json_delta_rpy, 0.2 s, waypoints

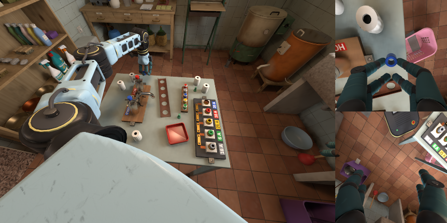R 388 -321 255, 0 0 -100, 38 93 0, 112, tips 19 -66 131, 19 66 131, -19 66 131, -19 -66 131. L 545 516 59, 0 0 -100, 94 35 0, 19, tips 19 18 131, 19 -17 131, -19 -9 129, -19 10 128. Base. Head 35 57. Camera 111 40 548, 44 31 -84, 57 -82 0

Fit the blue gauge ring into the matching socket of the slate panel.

{"right": {"position": {"x": 0.1, "y": -0.6, "z": -0.2}, "rotation": {"roll": 0.4, "pitch": 0.0, "yaw": 0.4}}, "left": {"position": {"x": 0.4, "y": 0.0, "z": 0.5}, "rotation": {"roll": 0.1, "pitch": 0.3, "yaw": -0.4}, "grip": 0.03, "thumb": {"thumb_x": 0.0, "thumb_y": -4.0, "thumb_z": -1.0}, "index": {"index_x": 0.0, "index_y": 9.9, "index_z": -2.9}, "middle": {"middle_x": 0.0, "middle_y": 1.0, "middle_z": -1.0}, "ring": {"ring_x": 0.0, "ring_y": -1.1, "ring_z": -1.0}}, "base": {"forward": 1.0, "left": -0.3, "turn_left": 0.0}}
